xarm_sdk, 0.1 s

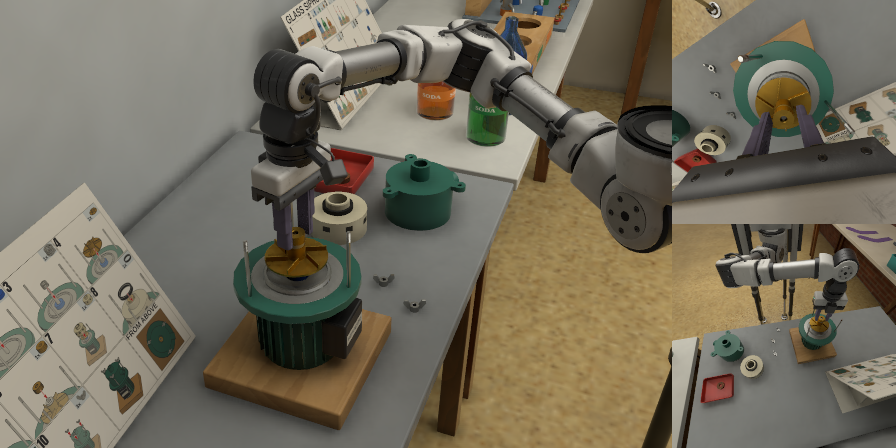R 683 142 244, 0 0 -100, 22 97 0, 35. Base. Camera 296 899 845, 33 -75 -57, -92 -39 -1
arm.set_servo_cartesian([683.3, 142.5, 243.7, 179.8, 0.1, 167.1])
arm.set_gripper_position(269)
base.move(0.0, 0.0, 0.0)

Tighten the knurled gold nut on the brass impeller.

arm.set_servo_cartesian([683.8, 142.0, 243.2, 179.7, -0.2, 196.1])
